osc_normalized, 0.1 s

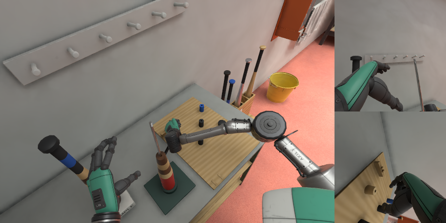R 681 -138 96, 2 -68 -73, 100 3 0, 31, tips 15 15 124, 15 79 125, 7 43 74, -10 40 66, -21 39 59. L 541 162 413, 55 -71 -44, -66 -5 -75, 96, tips 15 12 123, 21 -106 124, 4 -106 125, -13 -107 122, -28 -104 102. Base. Camera 265 175 839, 57 -35 -75, -63 -77 -11

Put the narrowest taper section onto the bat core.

[0.003, -0.001, -0.004, 0.111, -0.001, 0.001, 0.35, 0.000, 0.000, 0.000, 0.000, 0.000, 0.000, 0.000, 0.000, 0.000, 0.000, 0.000, 0.000, 0.000, 0.000, 0.000, 0.000, 0.000, 0.000, 0.000, 0.000, 0.000, -1.00, 0.000, 0.000, 0.000, 0.000, 0.000, 0.000, 0.000, 0.000, 0.000, 0.000, 0.000, 0.000, 0.000, 0.000, 0.000, 0.000, 0.000, 0.000]
